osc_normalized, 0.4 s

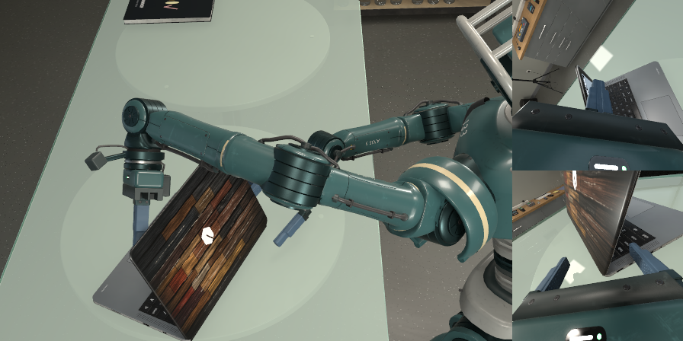R 351 377 1098, -2 93 -37, 100 2 -2, 110. L 351 633 1261, -44 52 -73, 79 -17 -59, 0. Camera -394 951 2157, 57 -44 -70, -66 -75 -7

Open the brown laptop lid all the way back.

[0.000, 0.000, 0.000, 0.000, 0.000, 0.000, -1.00, -0.387, -0.152, 0.119, 0.158, -0.092, -0.027, 0.98]
